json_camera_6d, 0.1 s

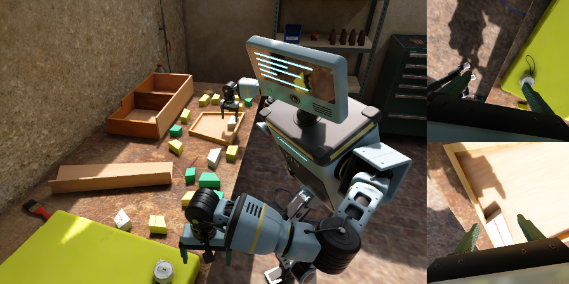R 105 -152 1841, 3 83 56, -91 -21 36, 81. L -18 330 800, 3 83 56, -100 -2 9, 110. Base. Camera 1007, -3 -83 -56
{"right": {"position": [0.105, -0.152, 1.841], "rotation": [-0.418, 0.523, -0.743, -0.908, -0.209, 0.363], "gripper": 0.081}, "left": {"position": [-0.018, 0.330, 0.800], "rotation": [-0.085, 0.558, -0.825, -0.996, -0.018, 0.090], "gripper": 0.110}, "base": [0.000, 0.000, 0.000]}

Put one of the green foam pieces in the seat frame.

{"right": {"position": [0.077, -0.119, 1.795], "rotation": [-0.547, 0.486, -0.681, -0.836, -0.285, 0.469], "gripper": 0.081}, "left": {"position": [-0.019, 0.330, 0.800], "rotation": [-0.085, 0.559, -0.825, -0.996, -0.019, 0.089], "gripper": 0.110}, "base": [0.000, 0.000, 0.000]}
